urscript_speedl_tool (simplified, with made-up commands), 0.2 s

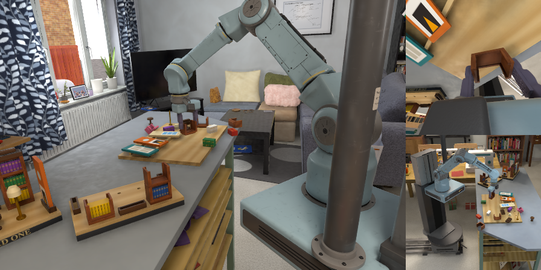R -90 291 991, 0 100 0, 78 0 63, 56. Camera 393, -1 32 95, 100 4 0

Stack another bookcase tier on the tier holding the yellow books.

speedl(in_tool([-0.113, -0.202, -0.036, 0.00, 0.01, 0.08]), a=5)
rq_move(68)
